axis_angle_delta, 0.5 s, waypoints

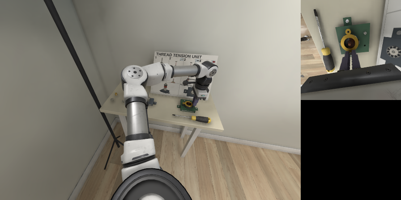R 719 -265 53, 0 0 -100, 100 -7 0, 8. Base. Head 1 42. Camera 253 2 496, 74 2 -67, 2 -100 0

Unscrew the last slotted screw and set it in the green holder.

position: -0.1 0.0 -0.1; rotation: 0.00 0.00 1.00 5.6; gripper: 2.3
base: 0.0 0.0 0.0
